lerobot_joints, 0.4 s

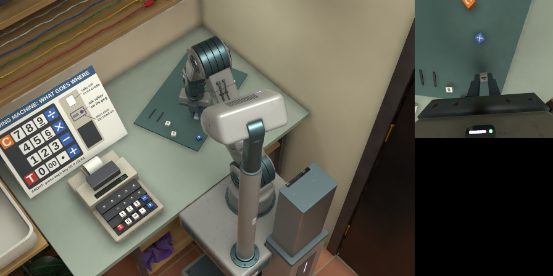R joints 5 29 -11 124 12 28 -151, 460 -98 51, 1 0 -100, -81 -59 -1, 17. Torso joints 539. Base. Camera -530 623 1674, 45 -35 -82, -65 -76 -3
{"j1.pos": 4.6, "j2.pos": 28.8, "j3.pos": -11.0, "j4.pos": 123.8, "j5.pos": 11.7, "j6.pos": 28.0, "j7.pos": -150.6, "grip.pos": 15, "t1.pos": 538.9, "forward.pos": 0.0, "left.pos": 0.0, "turn_left.pos": 0.0}

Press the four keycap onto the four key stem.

{"j1.pos": -15.3, "j2.pos": 22.3, "j3.pos": -14.5, "j4.pos": 131.5, "j5.pos": 12.2, "j6.pos": 27.1, "j7.pos": -124.5, "grip.pos": 7, "t1.pos": 538.7, "forward.pos": 0.0, "left.pos": 0.1, "turn_left.pos": 0.0}
